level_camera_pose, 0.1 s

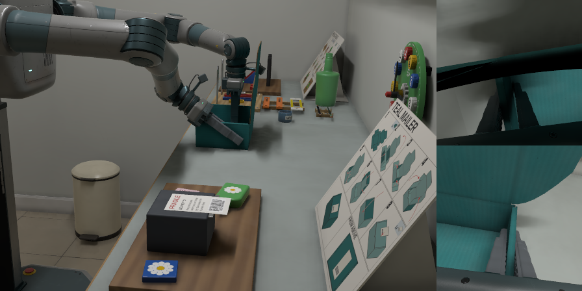R 72 460 1541, 82 56 -11, -12 -3 -99, 10. L 70 474 1782, 2 100 7, -14 7 -99, 20. Base. Camera 1332, 1 30 95, 100 -3 0
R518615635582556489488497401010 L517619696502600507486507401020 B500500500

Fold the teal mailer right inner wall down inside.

R518619635585550486487494401025 L518619696501600507486508401019
